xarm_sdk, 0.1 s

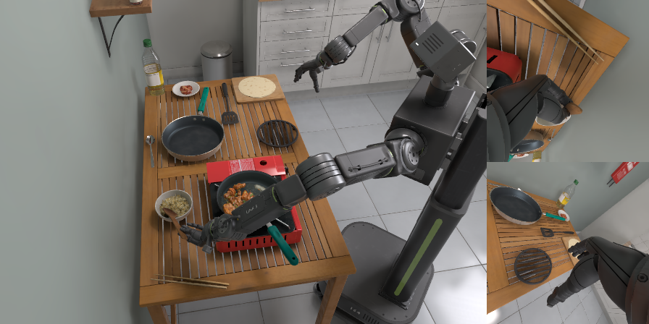R 486 -25 301, 0 0 -100, 98 -18 0, 81, tips 13 -10 103, 18 89 104, 3 90 105, -11 90 102, -24 88 86. L 517 659 128, 96 28 -7, 2 15 99, 0, tips 2 -36 101, 17 -34 102, 5 -49 106, -9 -34 99, -24 -40 92. Camera -32 1091 1108, 42 -57 -71, -81 -58 -1
right.set_servo_cartesian([486.1, -25.2, 301.2, -179.9, 0.1, 79.9])
right.set_gripper_position(850)
right.move_thumb(12.5, -10.4, 103.3)
right.move_index(17.7, 89.0, 104.3)
right.move_middle(3.3, 89.6, 105.3)
right.move_ring(-10.5, 89.9, 102.2)
right.move_little(-23.7, 87.8, 85.8)
left.set_servo_cartesian([517.3, 659.3, 127.8, 93.8, 7.7, 107.1])
left.set_gripper_position(0)
left.move_thumb(1.7, -36.2, 101.3)
left.move_index(16.8, -33.9, 101.9)
left.move_middle(4.9, -49.0, 106.3)
left.move_ring(-8.9, -33.7, 99.2)
left.move_little(-23.6, -40.3, 91.9)

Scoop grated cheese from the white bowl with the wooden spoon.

right.set_servo_cartesian([485.9, -24.9, 301.3, -179.9, 0.1, 79.9])
left.set_servo_cartesian([507.5, 655.3, 161.5, 93.8, 9.6, 103.8])
left.move_thumb(21.8, -69.9, 79.4)
left.move_index(14.9, -19.4, 92.2)
left.move_middle(4.7, -27.7, 93.2)
left.move_little(-23.3, -40.9, 91.8)
